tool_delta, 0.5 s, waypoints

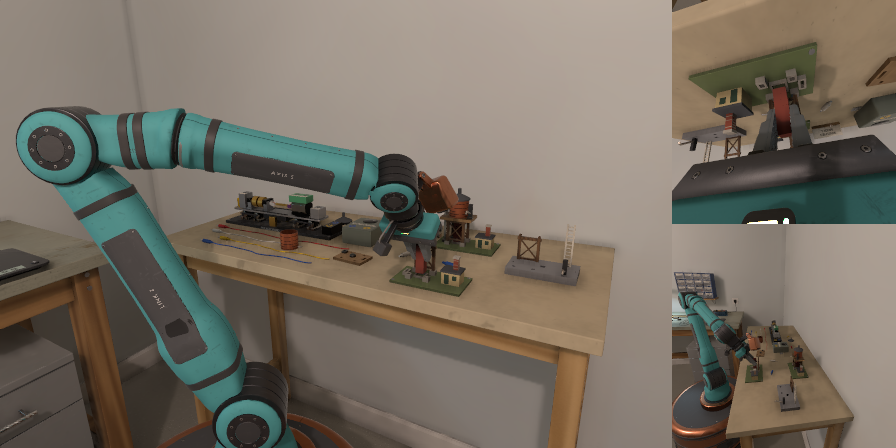R 170 337 895, 33 80 51, -84 0 54, 17. Camera 396, -1 28 96, 100 3 0

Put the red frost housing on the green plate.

R502500505500500500483
